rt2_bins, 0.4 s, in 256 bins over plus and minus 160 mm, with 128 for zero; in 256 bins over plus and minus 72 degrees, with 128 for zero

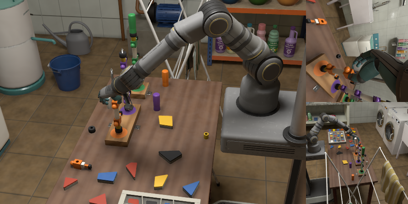R 570 59 196, 0 -53 -84, 100 0 0, 31, tips 13 17 104, 20 62 106, 5 61 105. Base. Camera 158 1237 1069, 18 -79 -58, -98 -19 -4

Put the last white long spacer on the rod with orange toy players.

0 132 124 198 151 127 122 156 128 128 128 128 128 128 128 128 128 128 128 128
